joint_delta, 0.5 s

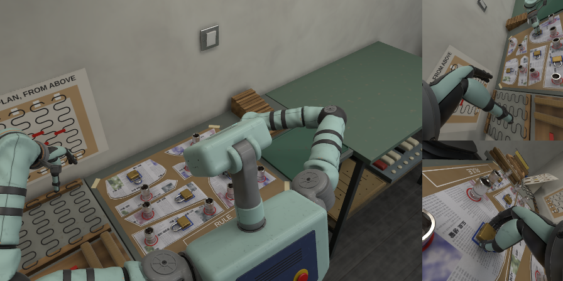R joints 93 82 -86 105 147 -61 -51, 493 -220 817, 0 0 -100, -7 100 0, 35, tips 14 15 104, 18 62 105, 3 63 105. L joints 104 102 -45 100 154 -106 29, 465 329 1142, 0 0 -100, -77 64 0, 81, tips 13 10 103, 18 -89 104, 3 -90 105. Torso joints 131. Base. Camera -291 334 1800, 65 -39 -65, -53 -84 -3

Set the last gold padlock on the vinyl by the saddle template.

R499500500500499501499502t500499500i500501500m500501500 L500499500499500500500500 B500500500
